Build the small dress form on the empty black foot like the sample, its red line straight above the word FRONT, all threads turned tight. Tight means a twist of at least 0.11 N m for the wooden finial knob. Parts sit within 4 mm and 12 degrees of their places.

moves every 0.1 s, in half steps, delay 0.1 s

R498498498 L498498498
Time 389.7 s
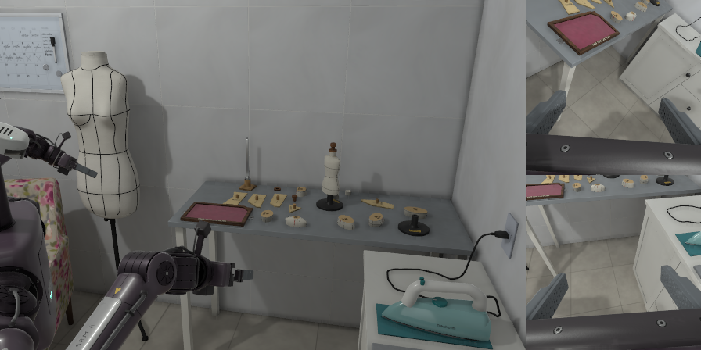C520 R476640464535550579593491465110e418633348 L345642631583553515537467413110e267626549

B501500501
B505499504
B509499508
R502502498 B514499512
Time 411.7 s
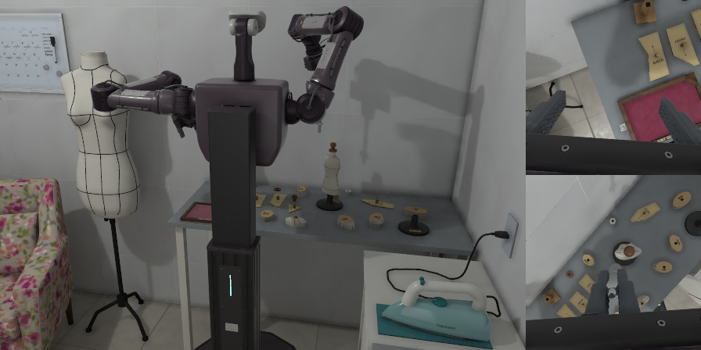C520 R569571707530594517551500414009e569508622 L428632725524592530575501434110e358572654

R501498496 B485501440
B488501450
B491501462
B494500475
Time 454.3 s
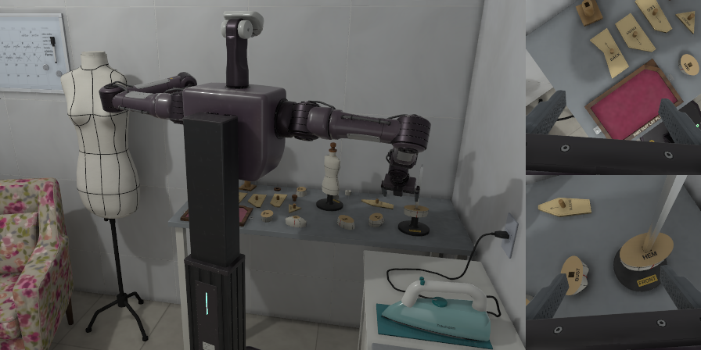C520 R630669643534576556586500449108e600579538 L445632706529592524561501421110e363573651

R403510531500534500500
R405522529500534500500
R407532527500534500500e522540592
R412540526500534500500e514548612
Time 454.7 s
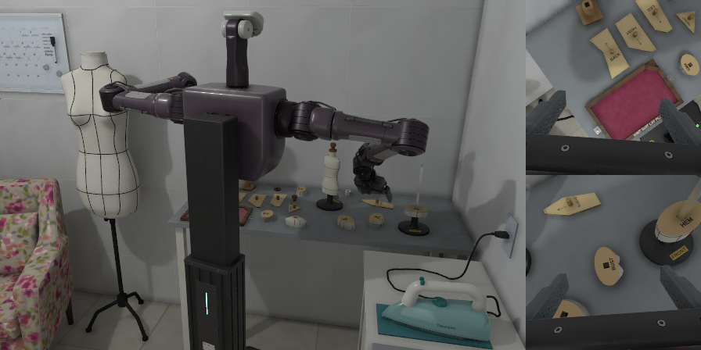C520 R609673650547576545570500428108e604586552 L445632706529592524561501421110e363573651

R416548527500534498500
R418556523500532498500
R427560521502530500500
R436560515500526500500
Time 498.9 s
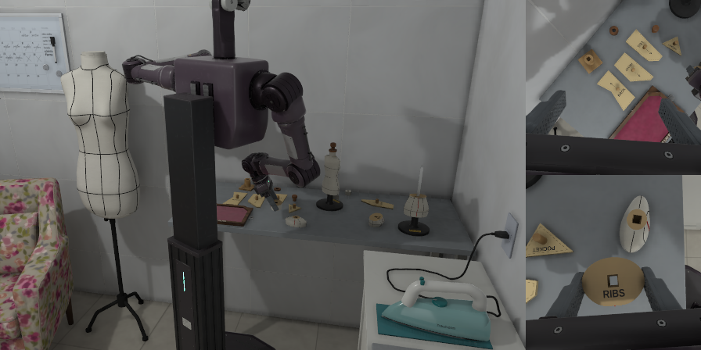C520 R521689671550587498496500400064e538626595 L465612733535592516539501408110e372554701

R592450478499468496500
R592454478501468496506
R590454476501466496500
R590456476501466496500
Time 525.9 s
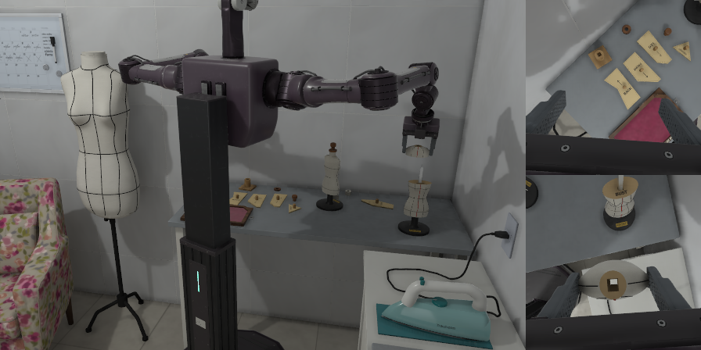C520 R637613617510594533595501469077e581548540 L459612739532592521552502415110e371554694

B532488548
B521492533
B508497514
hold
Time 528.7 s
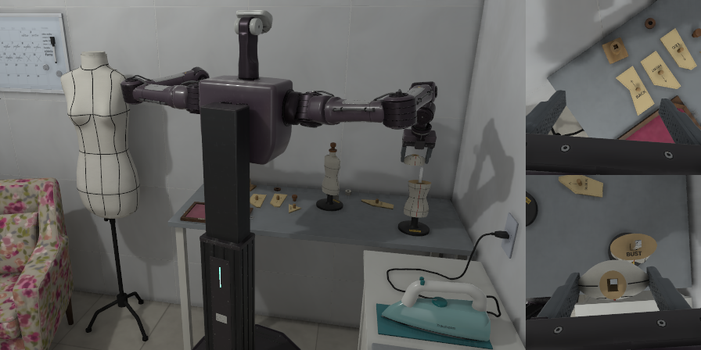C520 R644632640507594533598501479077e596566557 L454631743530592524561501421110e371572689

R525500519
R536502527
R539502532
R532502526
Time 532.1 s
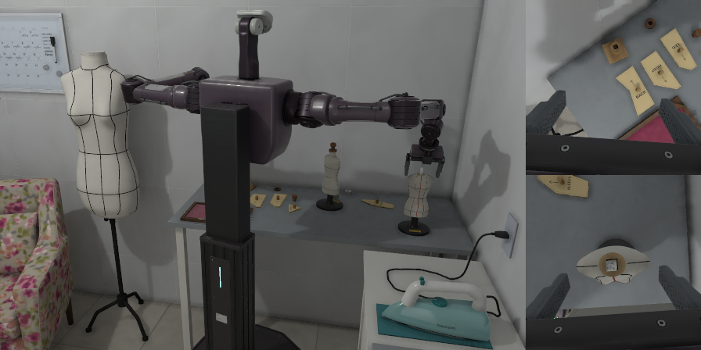C520 R654646644507594534598500479105e602568564 L454631743529592524561501421110e371572689

R504432501498500500460
R509444528498500500460
R511466563502498500500
R508488589504498499460
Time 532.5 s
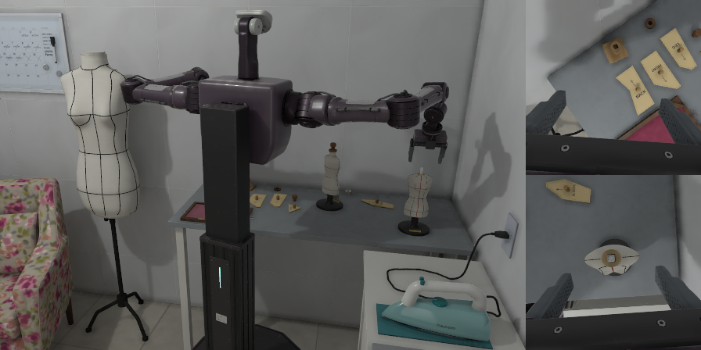C520 R655631644507594533598500479089e602568565 L454631743530592524561502421110e371573689

R501508602509496498470
R495520605515492497500
R487528601517490495500
R480536596519490495500
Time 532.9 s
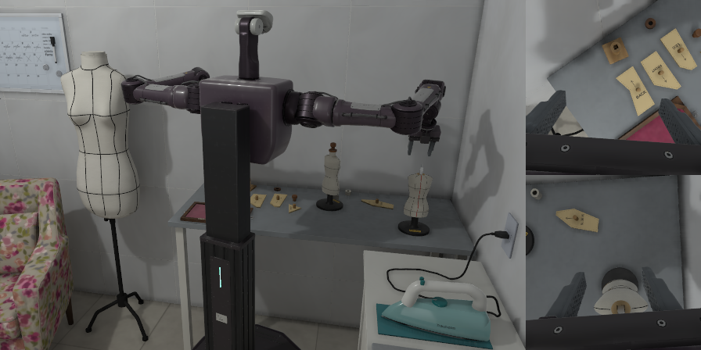C520 R656633669506591541599500484054e610578581 L454631743529592524561501421110e371572689

R476542595519490497500
R472546594517488497500
R467550591516488499500e506530542
R461552586514488499500e504528542
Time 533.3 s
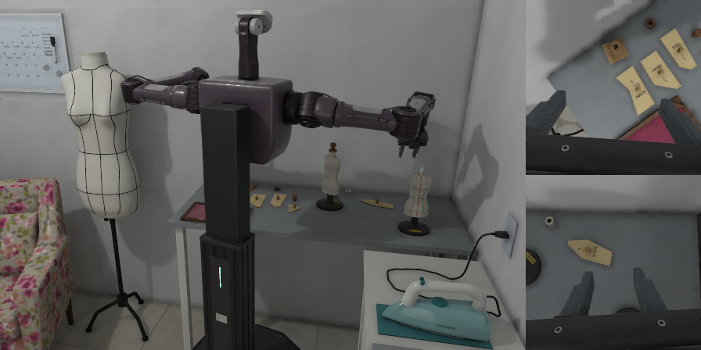C520 R652642688504585552600500492045e612583587 L454631743530592524561502421110e371572689

R458552582513488498500
R453554577510488500500
R450558572506488499500
R448560570502488498500
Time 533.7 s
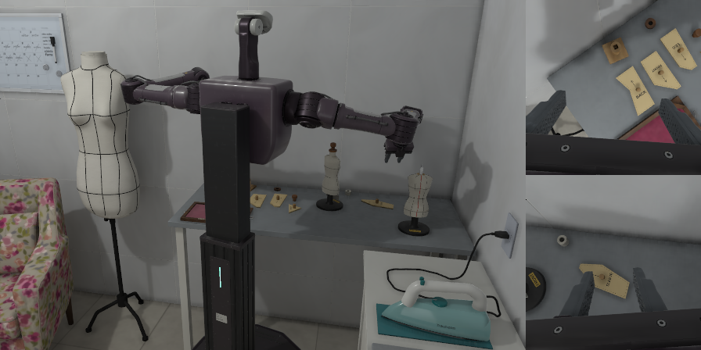C520 R642656709499580560600500502045e612592601 L454631743529592524561501421110e371573689

R445560567498488500500
R441560564496490499500
R438562560494490499500
R437564553492488499500
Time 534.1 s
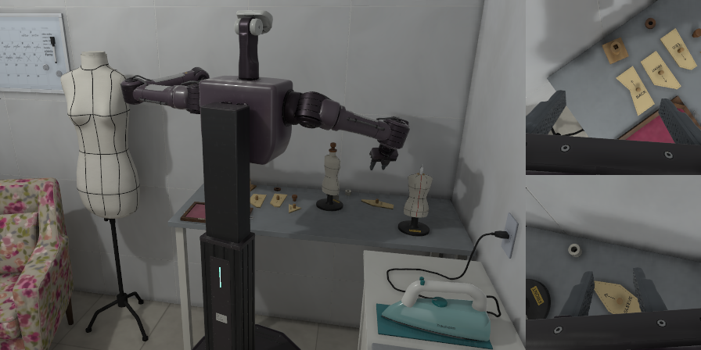C520 R629670724493581558599500511045e609600616 L454631743529592524561501421110e371573689

R434564551492490499500
R432566546490490498500
R436562539490490498500
R443556534493492497500
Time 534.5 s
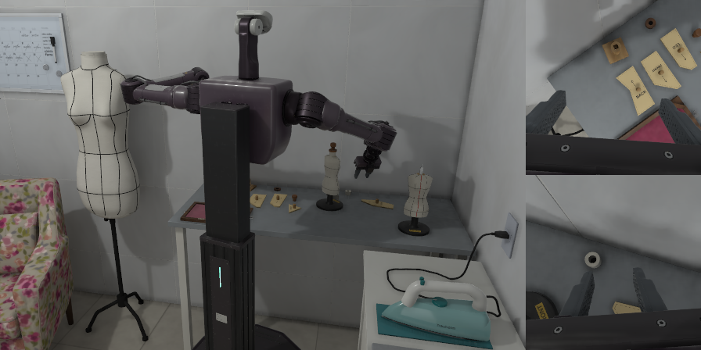C520 R615685736489585551598501520045e602605632 L454631743530592524561501421110e371573688

R459544523494496497500
R475530512496498499500
R489514502
hold
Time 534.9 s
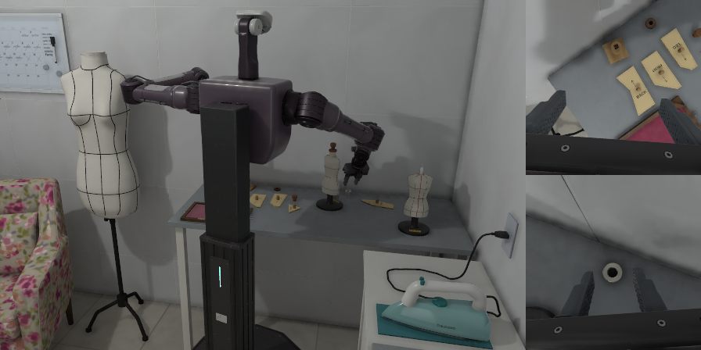C520 R607694741489588547597500523045e598608639 L454631743530592524561501421110e371573688

R501498496
hold
hold
hold
hold
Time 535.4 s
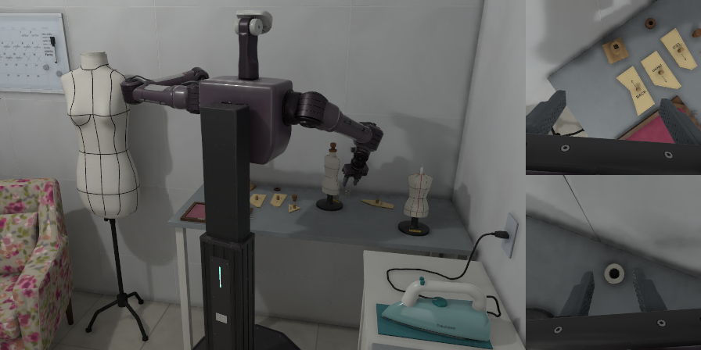C520 R607694741489588547597500523045e598608639 L454631743530592524561501421110e371573688

R501498496
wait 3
R497510504500500500496
R496526509
R496538509
R497542504
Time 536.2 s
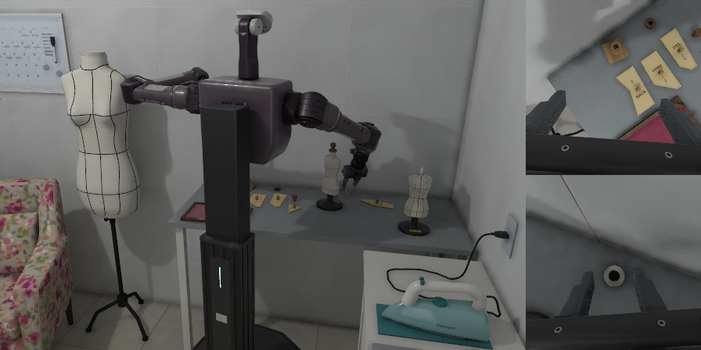C520 R607698742489588547597500523045e594609644 L454631743530592524561501421110e371573688

R498536500
R500524498500500498496
R501510496
R499500496502500500496
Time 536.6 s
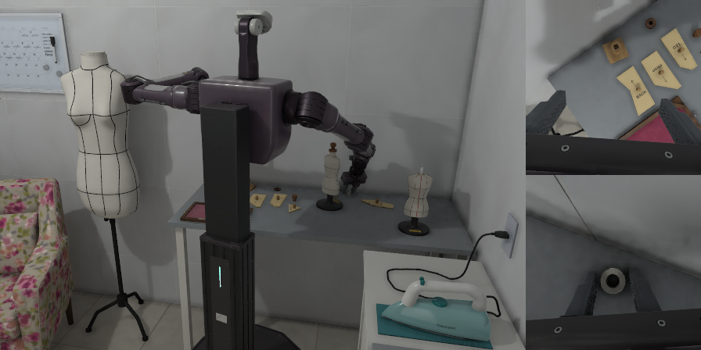C520 R606706743489588547597500523037e590611647 L454631743530592524561501421110e371573688

hold
R499498496500500500496
hold
R501498496500500500496
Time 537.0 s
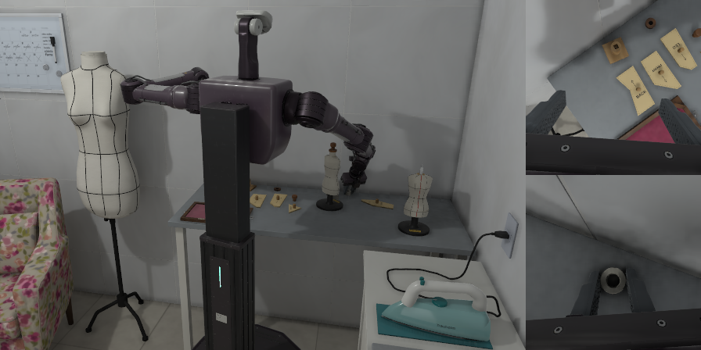C520 R606706743489587547597500523029e590611647 L454631743530592524561501421110e371573688

R501498496
R499498496500500500496
hold
R499496496500500500496
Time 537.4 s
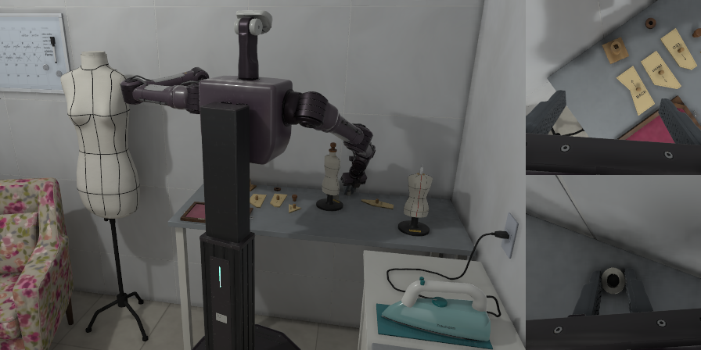C520 R606706743489588547597500523025e590611647 L454631743530592524561501421110e371573688

R501482496
R501464494500500500506
R507440487
R517420477
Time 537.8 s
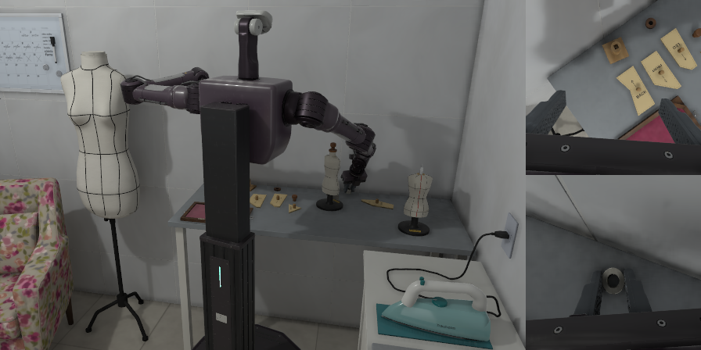C520 R607701743489588547597500523024e595609642 L454631744530592524561501421110e371573688

R523408466
R524406458
R527408454
R528410450498500500500
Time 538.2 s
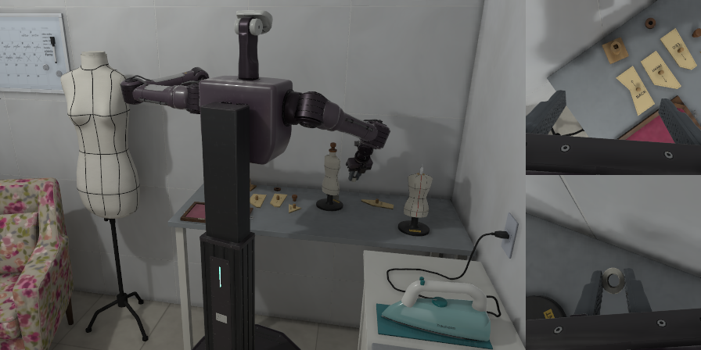C520 R612681735489588547597499523024e605601629 L454631743530592524561501421110e371573688

R528412446496500499500
R529414442494500499500
R528418436494500501500
R529422432494498501500
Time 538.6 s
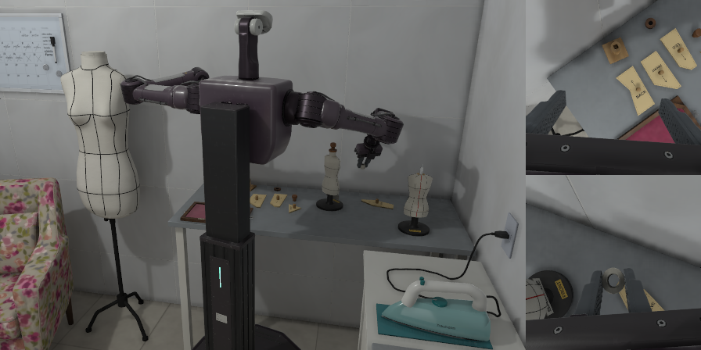C520 R618661723491589544597499523024e611592618 L454631743530592524561501421110e371573688

R532426429494498499500
R530428426494500499500
R531434422494500499500e507464450
R530438418e506456444
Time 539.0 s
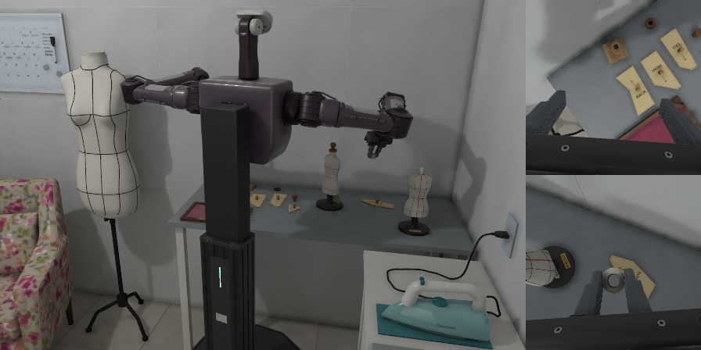C520 R625645707491591541597499523024e614584606 L454631743530592524561501421110e371573688

R528444414498500502500e501462439
R529448410498500502500e497474440
R529456408e491478437
R530464406500500500500
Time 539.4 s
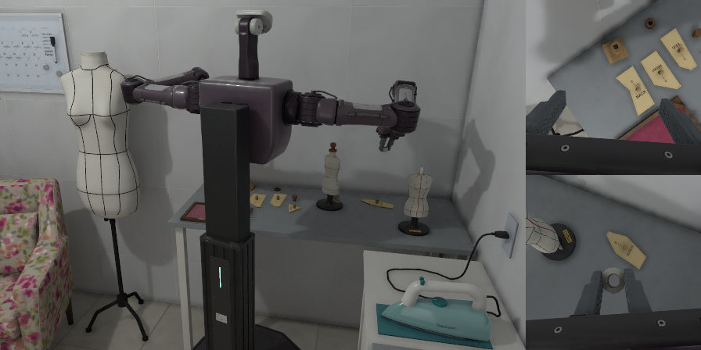C520 R632633688491592539597500523024e613577590 L454631743530592524561501421110e371573689

R528470404502500500500
R527478401
R527486399504500501500
R527494399506500501500
